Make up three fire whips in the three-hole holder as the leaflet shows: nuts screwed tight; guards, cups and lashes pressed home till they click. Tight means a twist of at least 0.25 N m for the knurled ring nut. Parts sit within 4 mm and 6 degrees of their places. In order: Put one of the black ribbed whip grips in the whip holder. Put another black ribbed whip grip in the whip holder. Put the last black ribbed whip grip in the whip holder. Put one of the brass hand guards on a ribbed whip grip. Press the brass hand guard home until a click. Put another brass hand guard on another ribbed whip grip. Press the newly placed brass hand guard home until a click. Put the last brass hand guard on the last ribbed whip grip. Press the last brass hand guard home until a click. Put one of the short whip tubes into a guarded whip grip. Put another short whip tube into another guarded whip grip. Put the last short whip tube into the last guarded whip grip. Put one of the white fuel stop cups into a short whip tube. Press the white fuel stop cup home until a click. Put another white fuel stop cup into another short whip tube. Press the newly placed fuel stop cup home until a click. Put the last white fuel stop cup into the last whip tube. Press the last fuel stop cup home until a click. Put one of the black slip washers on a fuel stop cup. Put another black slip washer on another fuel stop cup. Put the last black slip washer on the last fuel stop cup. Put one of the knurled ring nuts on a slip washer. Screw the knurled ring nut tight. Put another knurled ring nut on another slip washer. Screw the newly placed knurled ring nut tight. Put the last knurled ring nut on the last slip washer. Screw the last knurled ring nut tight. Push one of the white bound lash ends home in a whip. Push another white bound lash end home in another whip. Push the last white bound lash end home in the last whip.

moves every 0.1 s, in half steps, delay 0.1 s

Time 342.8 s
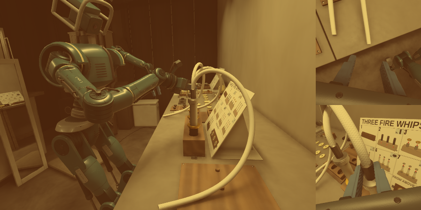C513 R542535469578537551554500416022e454528383 L495559582525594476430500429048e418474620

R496492497501500502500
R494492496504500498500
R492496493505500497500
R491500491507500496500
R491502491504500496500
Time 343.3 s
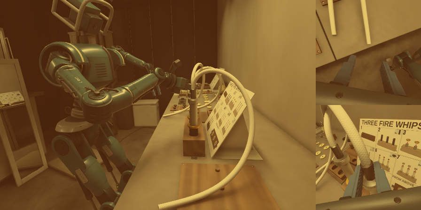C513 R541534468578535551554501416022e453529382 L495559582524594476430500429048e418474620

R493504495504500498500
hold
R496504497
hold
hold
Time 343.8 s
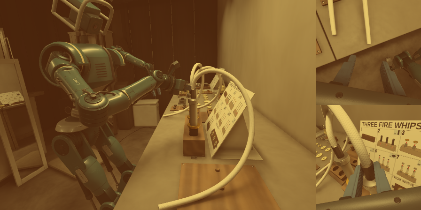C513 R540535467579532552554501416022e450530381 L495559582524594476430500429048e418474620

hold
R501504502
R504506504
R507504510
R512504514
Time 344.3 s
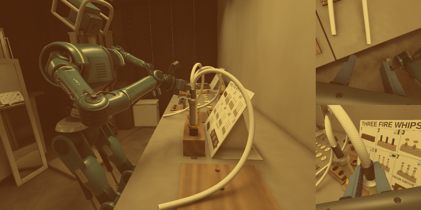C513 R541535467579533551554501416022e451530382 L495559581525594476430500429048e418474620

R511504513
R506504508502500499500
hold
hold
hold
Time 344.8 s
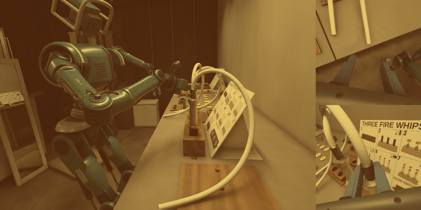C513 R542535469579534551554501416022e453531384 L495559581525594476430500429048e418474620

R502504504503500501526
hold
hold
hold
hold
hold
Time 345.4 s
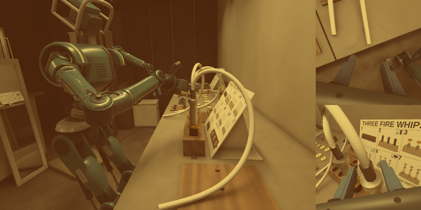C513 R543535470579533551554502416048e453531384 L495559582524594476430500429048e418474620

hold
hold
R484494490500500500512
R467486478e478484469
R450482467e465478457
R438482461e452482452
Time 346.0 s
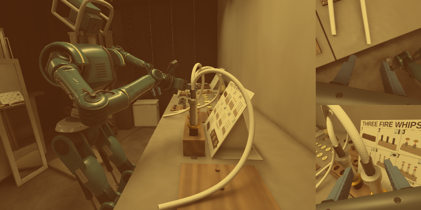C513 R538533466579533551554502416060e451530381 L495559582524594476430500429048e418474620

R430484459e440484452
R428484458
R425486457
R429490460498498501500
R444492468
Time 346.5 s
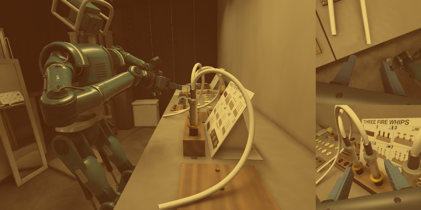C513 R518529455579533551554502416060e434524367 L495559582525594476430500429048e418474620

R460496478
R479498490
hold
hold
hold
R499500498
